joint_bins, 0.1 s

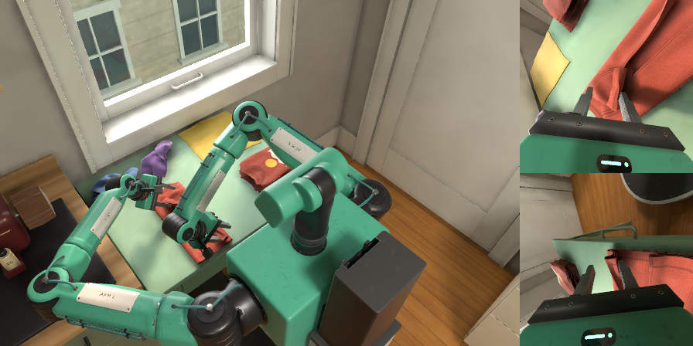R joints 103 -8 -115 101 109 -103 103, 395 7 802, -1 -68 -74, 0 74 -68, 45. L joints 82 39 -90 92 -66 53 -111, 627 60 811, -1 -67 -74, -45 66 -60, 50. Torso joints 488. Base. Camera -249 412 1912, 51 -44 -74, -65 -76 1

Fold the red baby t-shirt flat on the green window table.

130 129 133 129 129 129 127 104 134 130 125 131 128 132 130 117 124 128 128 128
